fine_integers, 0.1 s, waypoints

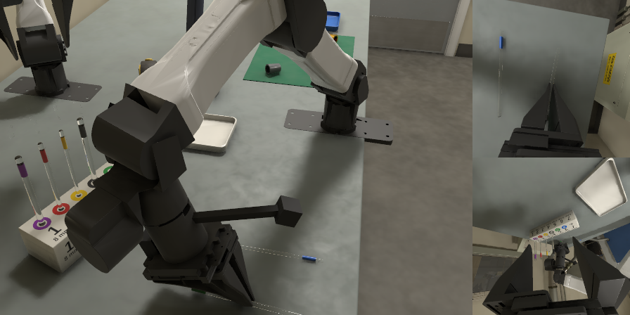R 240 -163 190, 36 41 -84, -77 64 -1, 75. L 489 217 17, 2 36 -93, 100 -7 0, 5. Camera 823 287 491, -77 -19 -61, -23 97 0
24001,-16296,19001,-11055,23516,3076,7500,48897,21703,1744,-20930,-19457,-3915,483

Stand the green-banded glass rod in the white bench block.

23993,-16193,19077,-11079,23494,3083,7500,47969,20734,3157,-20945,-19498,-3828,41
